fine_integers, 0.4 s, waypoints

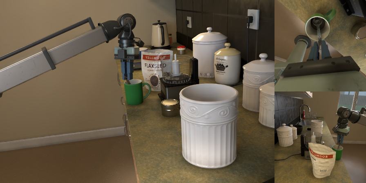R 499 704 129, 3 -14 -99, 99 16 0, 14. Camera 1235 -114 433, -61 72 -32, 78 62 -9
49927,70357,12947,19614,23074,-1376,1360

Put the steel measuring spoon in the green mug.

49924,70356,12969,19617,23082,-1371,3395
